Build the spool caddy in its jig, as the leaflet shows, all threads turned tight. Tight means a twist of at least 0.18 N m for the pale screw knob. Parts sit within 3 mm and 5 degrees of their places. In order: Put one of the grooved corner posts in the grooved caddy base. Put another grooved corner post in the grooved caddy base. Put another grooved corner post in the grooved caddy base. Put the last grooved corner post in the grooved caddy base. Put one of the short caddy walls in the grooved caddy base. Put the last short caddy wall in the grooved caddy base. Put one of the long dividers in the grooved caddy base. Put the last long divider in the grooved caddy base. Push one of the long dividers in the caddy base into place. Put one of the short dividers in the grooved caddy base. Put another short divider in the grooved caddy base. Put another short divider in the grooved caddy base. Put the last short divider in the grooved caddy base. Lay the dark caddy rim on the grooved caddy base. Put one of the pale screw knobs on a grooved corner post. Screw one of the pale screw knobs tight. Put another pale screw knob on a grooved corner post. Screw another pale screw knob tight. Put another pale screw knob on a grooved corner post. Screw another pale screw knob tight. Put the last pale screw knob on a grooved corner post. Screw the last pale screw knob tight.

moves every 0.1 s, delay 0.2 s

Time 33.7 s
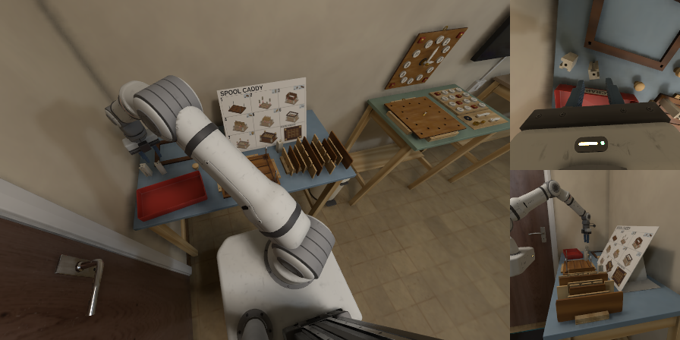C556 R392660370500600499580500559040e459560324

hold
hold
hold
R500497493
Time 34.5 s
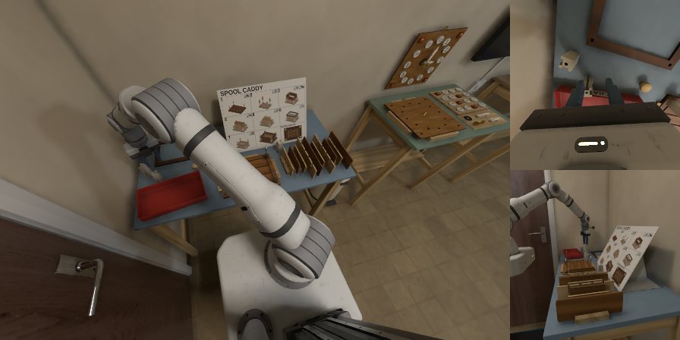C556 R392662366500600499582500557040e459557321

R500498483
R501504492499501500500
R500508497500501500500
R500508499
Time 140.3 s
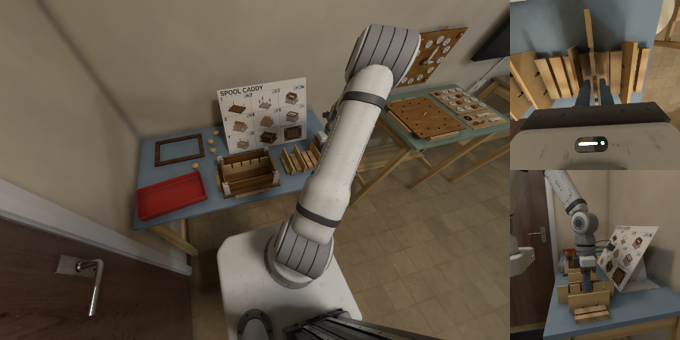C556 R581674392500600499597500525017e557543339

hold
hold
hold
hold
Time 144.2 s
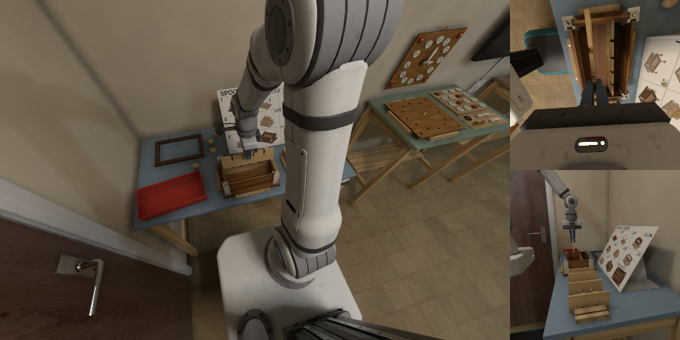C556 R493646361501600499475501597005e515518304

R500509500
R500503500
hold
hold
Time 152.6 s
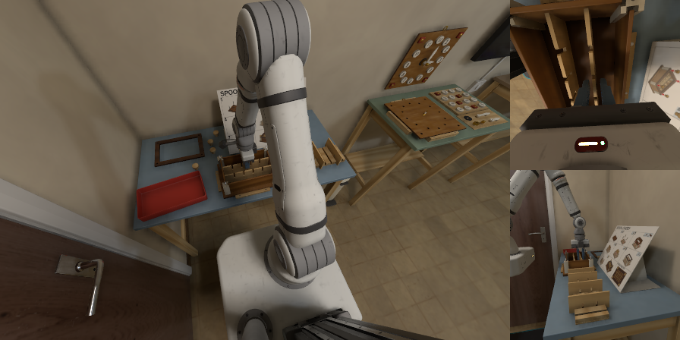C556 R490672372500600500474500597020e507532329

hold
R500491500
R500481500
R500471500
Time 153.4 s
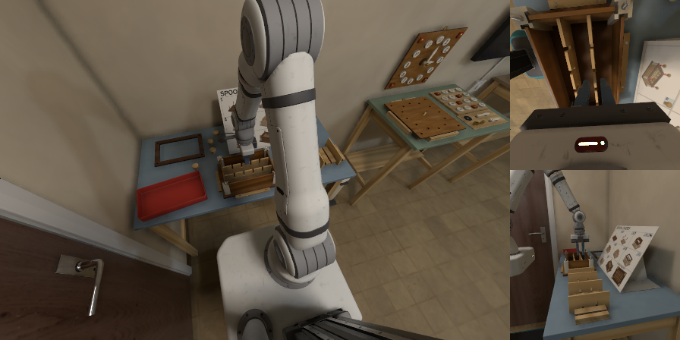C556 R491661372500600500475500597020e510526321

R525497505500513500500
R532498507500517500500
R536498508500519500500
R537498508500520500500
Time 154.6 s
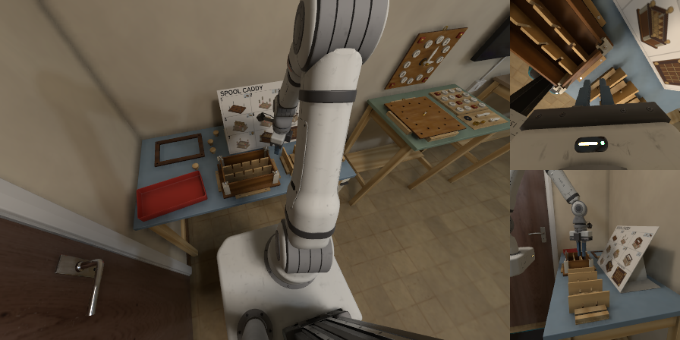C556 R530657380500600499547501588017e529526322

R536498508500520499500
R536499508500520500500
R537498508500519500500
R537498508500519500500
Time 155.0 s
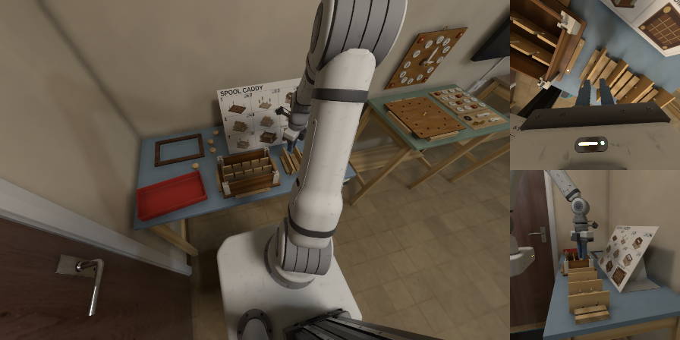C556 R543656383500600499567501574017e536527324

R537498508500520499500
R536499508500520499500
R536498507500519499500
R534498506500518500500
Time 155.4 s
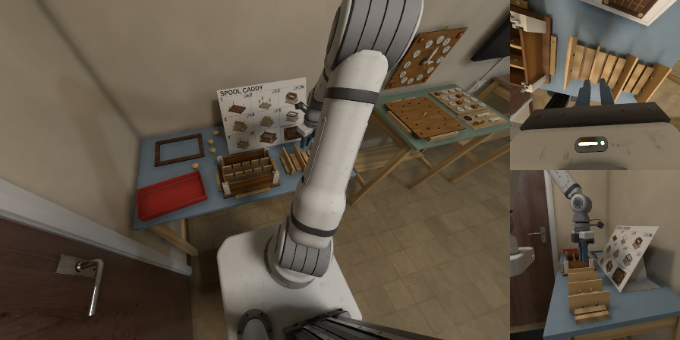C556 R558656386500600499585500552017e543529326

R530499506500516500500
R523503505500512500500
R515508504500509499500
R508514502
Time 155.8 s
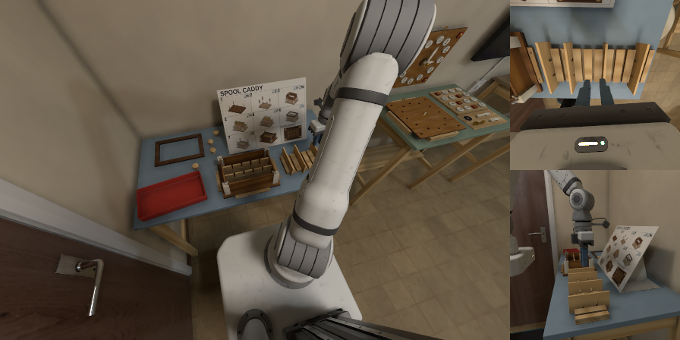C556 R572656389500600499596501529017e549532328

R503516501
R500514499500500500500
R500508500
hold
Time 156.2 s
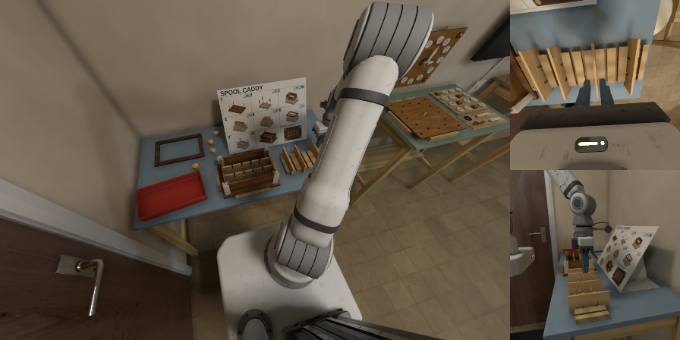C556 R574661389500600499597500525017e551534331

R500501500
hold
hold
R500507500
R500515500
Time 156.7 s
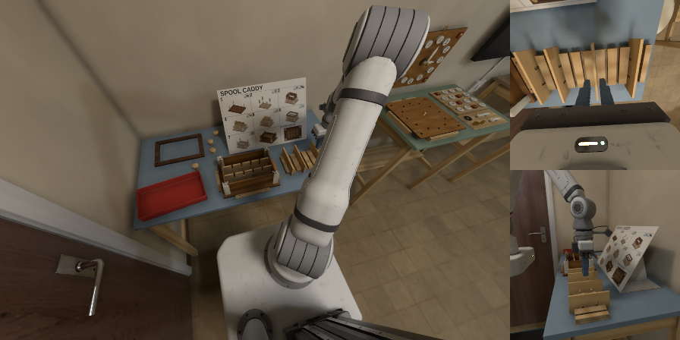C556 R574662390500600499597500525017e551535332

R500522500
R501523500
R500522499
R500518499
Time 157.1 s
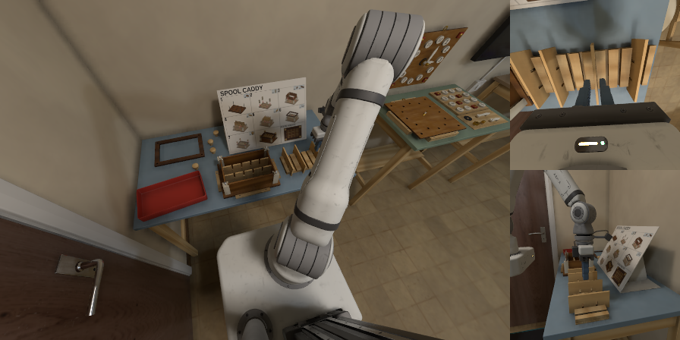C556 R574670390500600499597500525017e553539336

R500510500
hold
hold
R500500500501500500483
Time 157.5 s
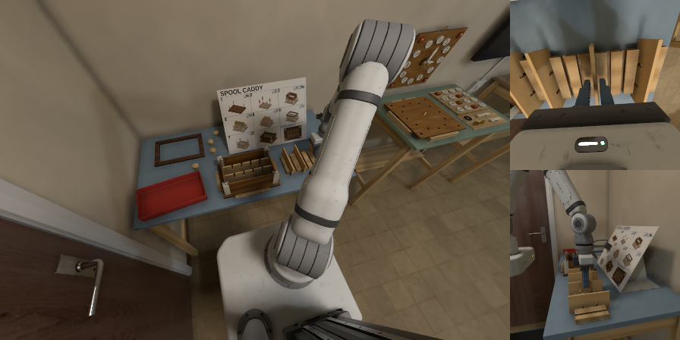C556 R574675389500600499597500525017e554541338

R500500500
R500500500500500500500
hold
hold
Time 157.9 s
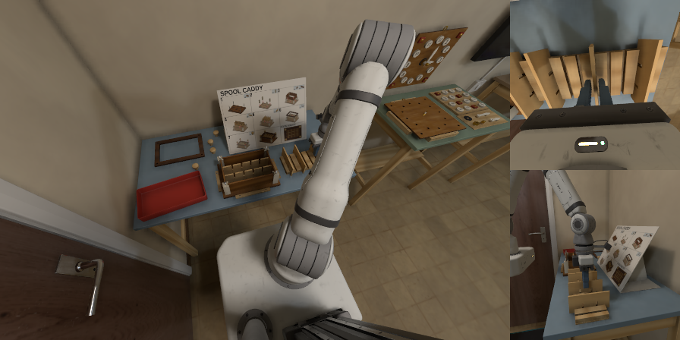C556 R574675390500600500597500525006e554541338

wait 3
R500490500
R500480500
R499468499
R498464499
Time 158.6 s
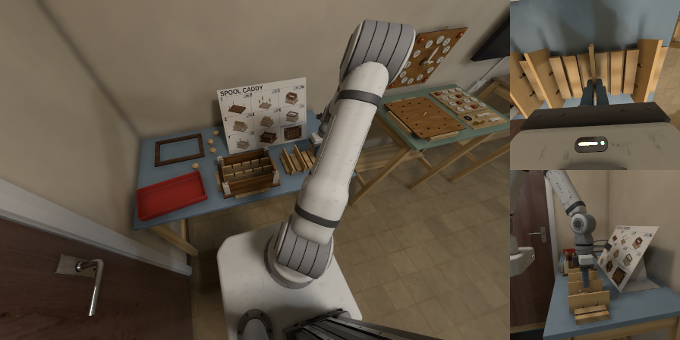C556 R574672389500600499597500525005e553539336

R491466497
R483473495
R470482492
R461487489
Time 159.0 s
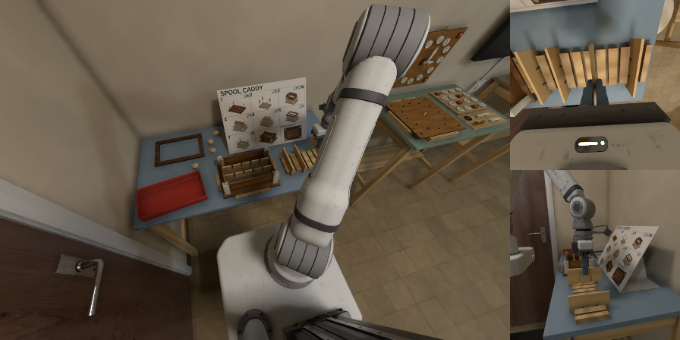C556 R572659389500600499597500525005e548532329

R452489486
R448487485
R445487484
R445487484
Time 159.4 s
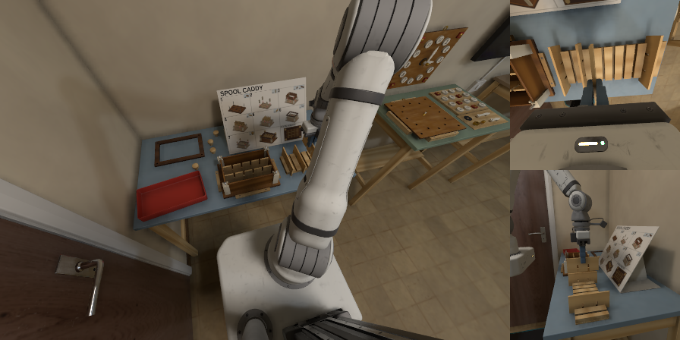C556 R553653383501600499597499525005e539526322

R444487484
R444487484
R444487484
R445487485500499501500
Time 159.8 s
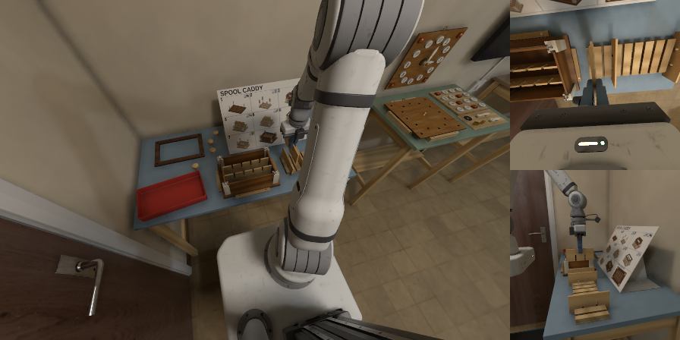C556 R533648378501600500597499525005e529521314

R445487485
R447488485
R454491487
R463495490
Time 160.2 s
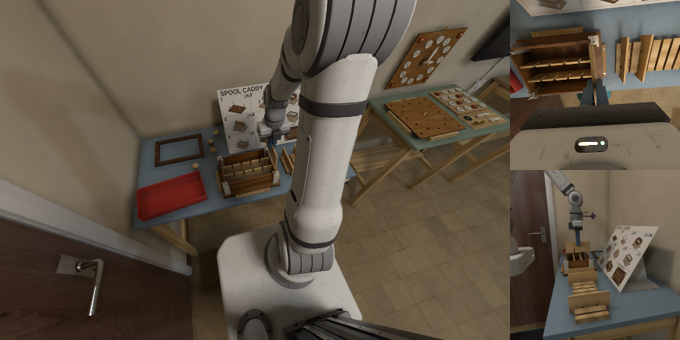C556 R511643372501600500597499526005e521518306

R475507493
R484518496
R492524498
R497523500
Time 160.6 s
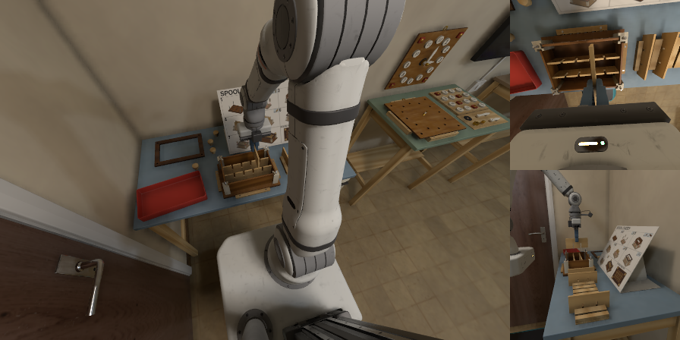C556 R498644368500600500597500526005e517519307

R500517500500500500500
R501510500
hold
hold
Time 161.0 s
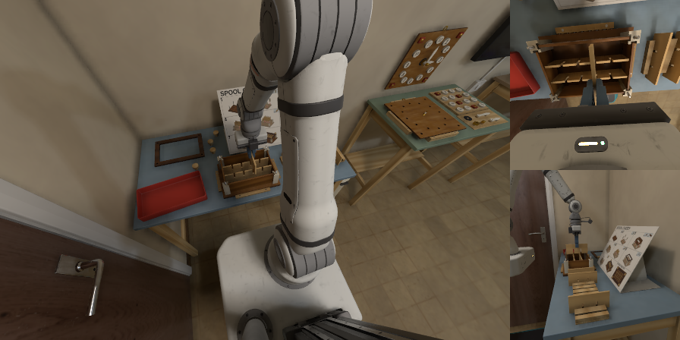C556 R496652367500600499597500526005e515521312

hold
R500501499
R500503499
R500504499
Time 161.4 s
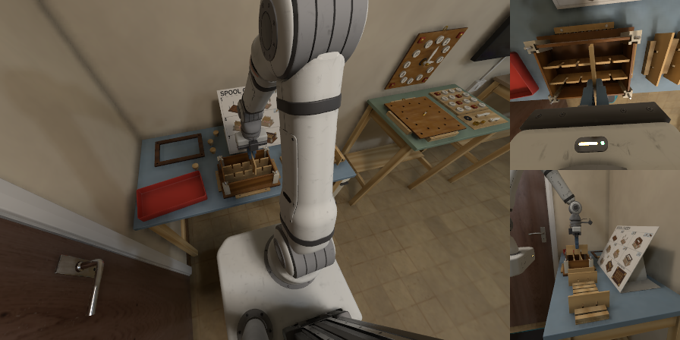C556 R497652367500600499597500526005e515521312

R500505500
R500506500
R500506500
R500506500
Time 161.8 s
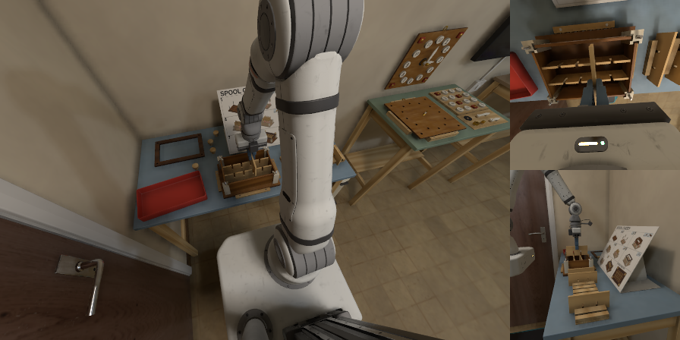C556 R497655367500600499597500526005e514522314

R500506500
R500504500
hold
hold
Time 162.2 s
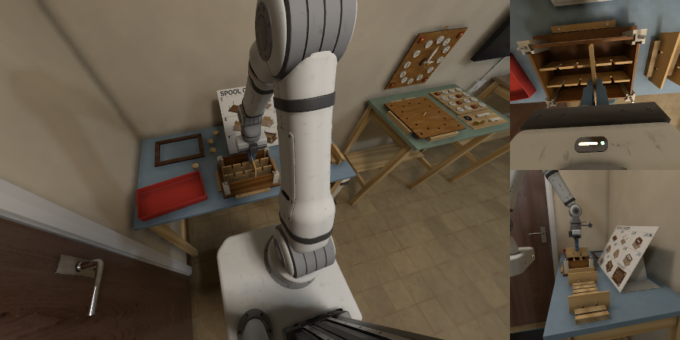C556 R497657367500600499597500526005e514523316

R500505500
R500511500
R500516500
R500516500
R500514500
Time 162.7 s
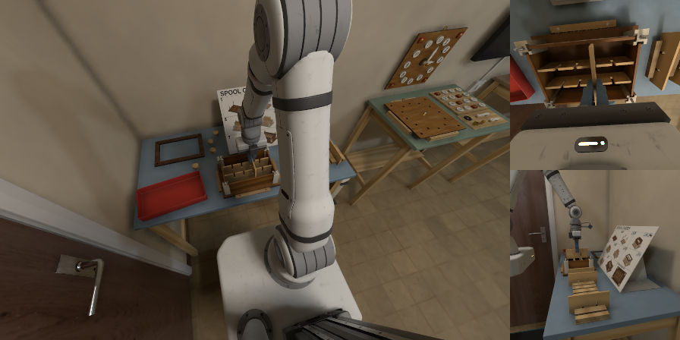C556 R497661367500600499597500526005e513525319

R500511500
R500512500
R500515500
R500515500
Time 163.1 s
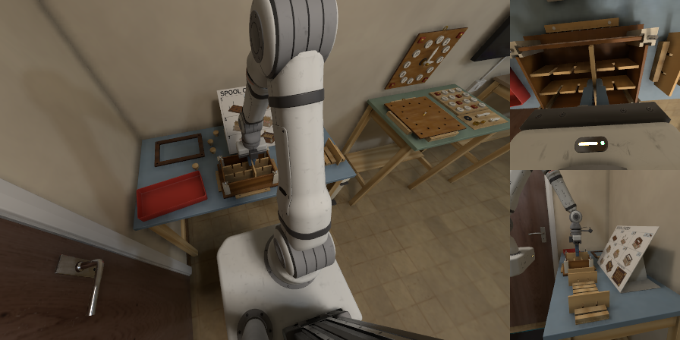C556 R496666367500600499597500526005e511527323

R500513499
R500509499
R500507500
hold
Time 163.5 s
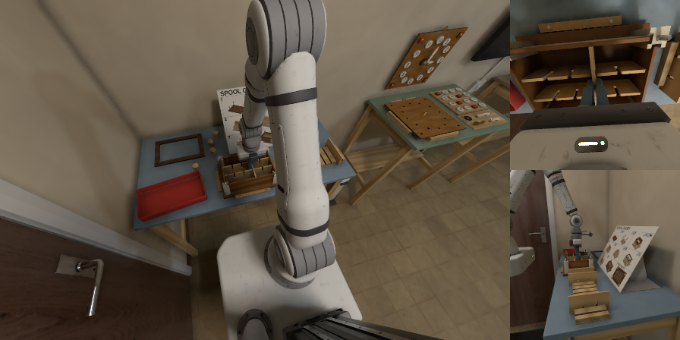C556 R496671367500600499597500526005e510530327

R500501500
hold
hold
R500500500500500500513
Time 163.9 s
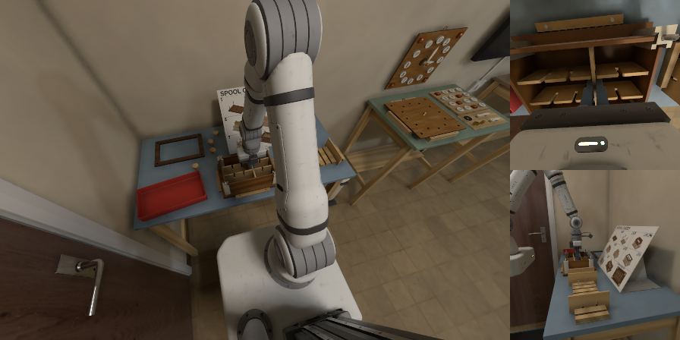C556 R496672367500600499597500526005e510531328

hold
hold
hold
hold
hold
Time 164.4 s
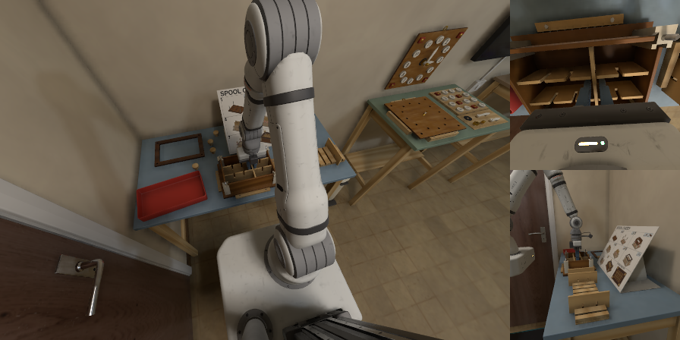C556 R496672367500600499597500526018e510531328

hold
R500492500
R500483500
R500474499
R502472500
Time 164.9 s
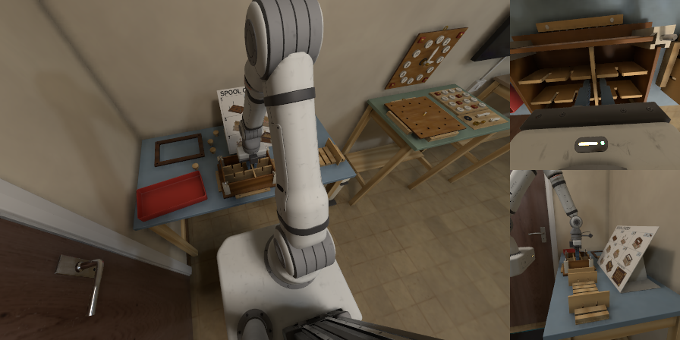C556 R496668367500600499597500526018e511529326

R507477502
R514484505
R524491508
R534494510
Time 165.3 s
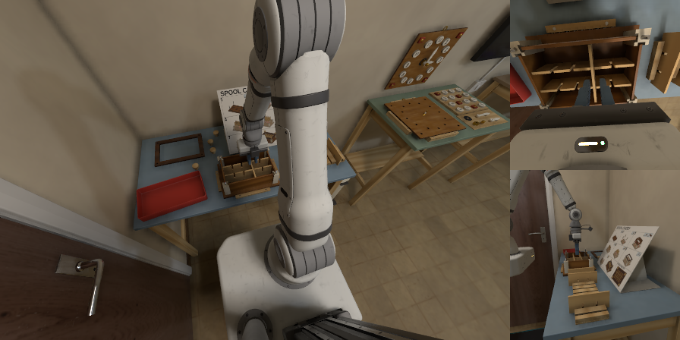C556 R499660368500600500597500526018e514524319

R544495513
R549494515
R551493515
R551493515
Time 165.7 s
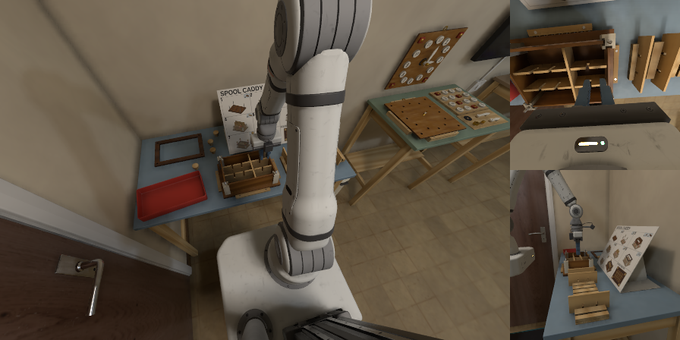C556 R515658373500600499597500526018e522524319

R545494514500501499500
R537497511
R526502508
R518508505
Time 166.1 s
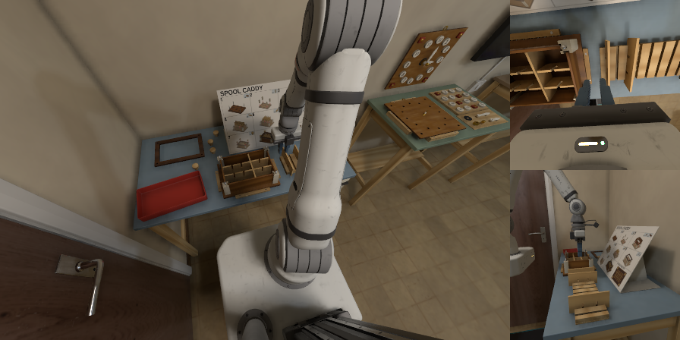C556 R533656378500600499597500525018e530525321

R509513503
R503516501
R500513500
R500507499
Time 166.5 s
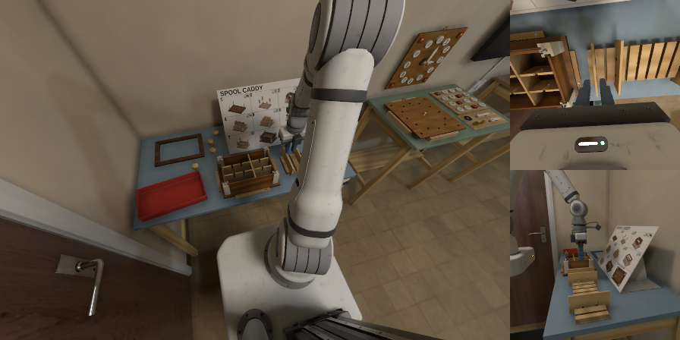C556 R538660380500600499597500525018e533527325

R500503500
hold
R500500500
hold
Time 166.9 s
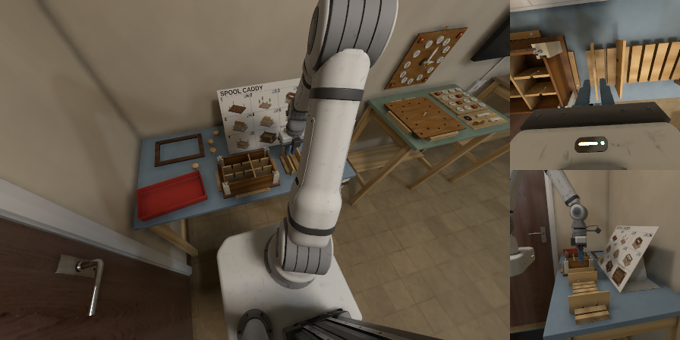C556 R538662380500600499597500525018e533528326

hold
hold
R500507500
R500515500
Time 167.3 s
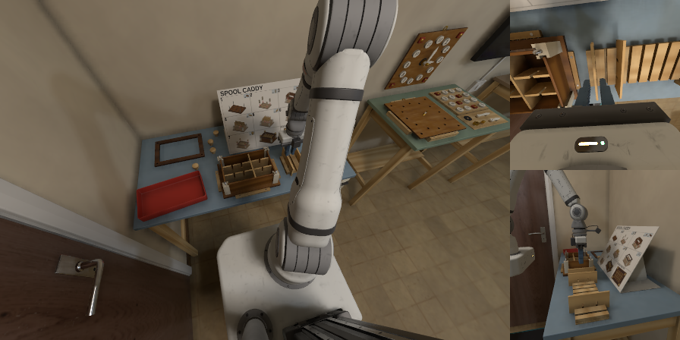C556 R538662380501600499597500525018e533528326

R500522500
R500523500
R500521500
R500518500
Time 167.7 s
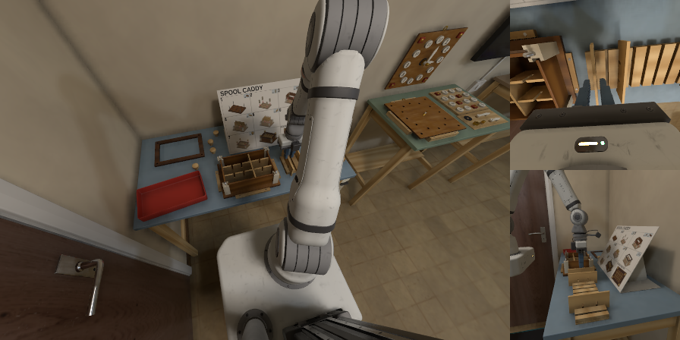C556 R538670380501600499597500525018e533532332

R500511500
hold
hold
R500499500500500500483
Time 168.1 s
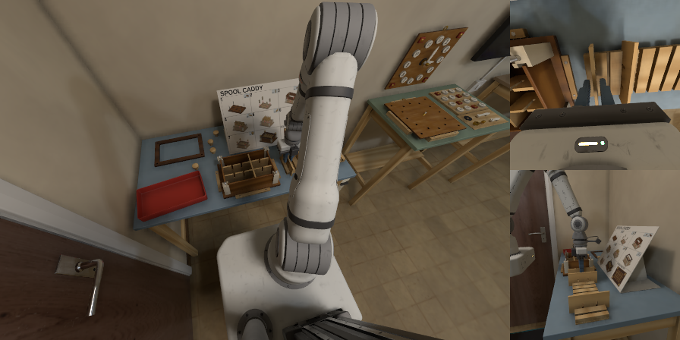C556 R538675380501600499597500525018e534534336

hold
hold
hold
hold
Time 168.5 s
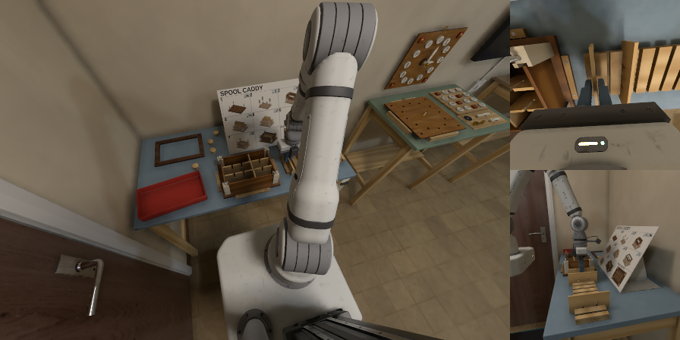C556 R538674380501600499597500525005e534534335

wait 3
R500491500
R500480500
R500465500
R499456499
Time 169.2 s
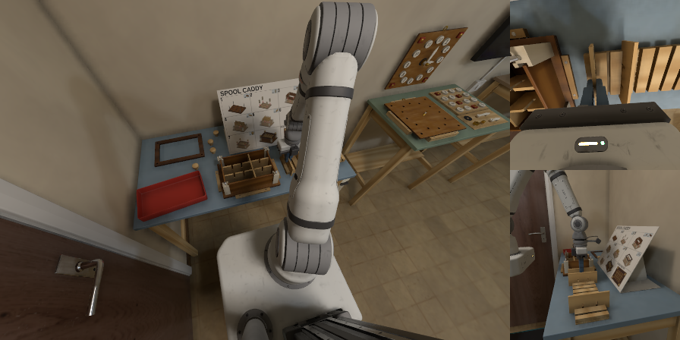C556 R538672380501600499597500525005e534532333

R498451499
R494454498
R484461496
R473470493
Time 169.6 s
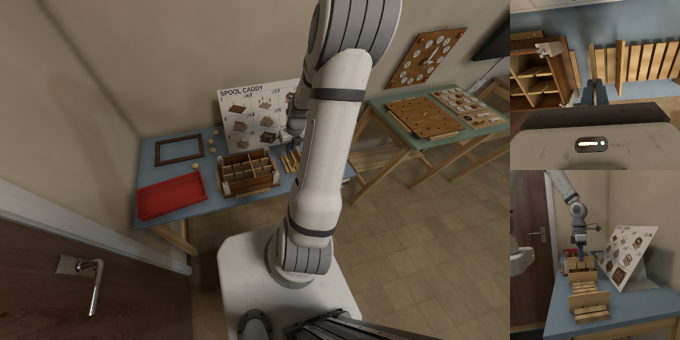C556 R537655380501600499597500525005e532524319

R462482489
R456493487
R450499485500499501500
R447500485
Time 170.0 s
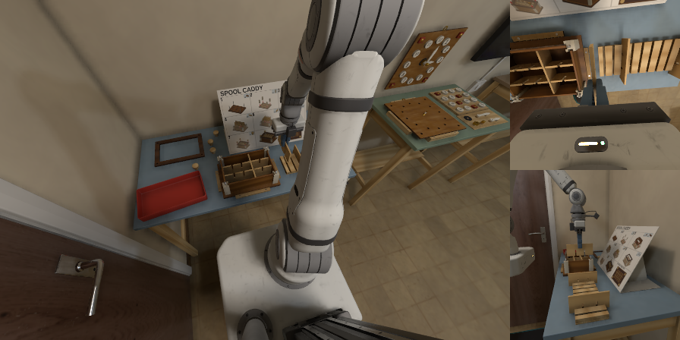C556 R526644376501600499597499525005e526520311

R445500484
R445501484
R445502484
R446501484
